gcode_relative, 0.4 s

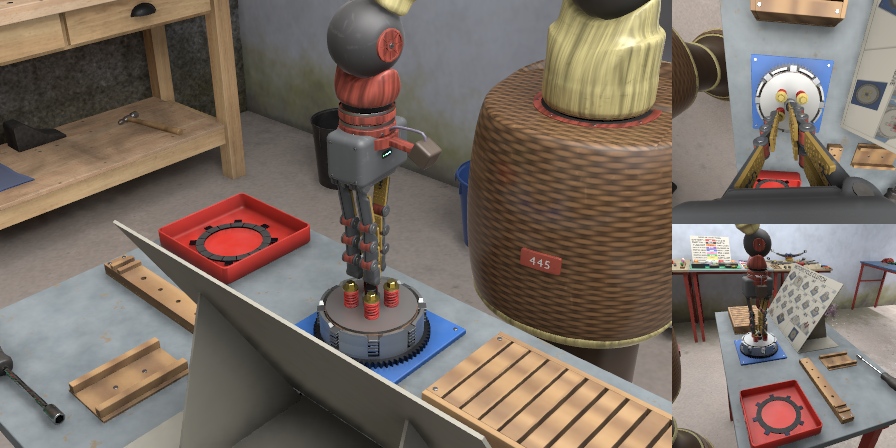R 460 -123 104, 0 0 -100, 100 -6 0, 16. Camera 1154 331 620, -71 -51 -49, -57 82 -3

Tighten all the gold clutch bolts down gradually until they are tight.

G91 G1 X-6.3 Y-4.7 Z0.1 A0.2 B0.0 C49.5 S16.2
